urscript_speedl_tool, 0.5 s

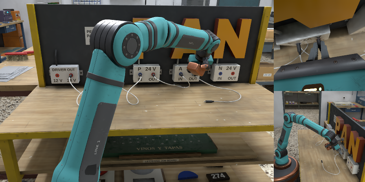R 313 355 1158, -4 84 55, 100 0 8, 11. Camera 440, 0 37 93, 100 -1 0

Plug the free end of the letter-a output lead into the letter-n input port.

speedl(in_tool([-0.001, 0.001, -0.002, -0.01, 0.00, 0.00]), a=5)
rq_move(181)
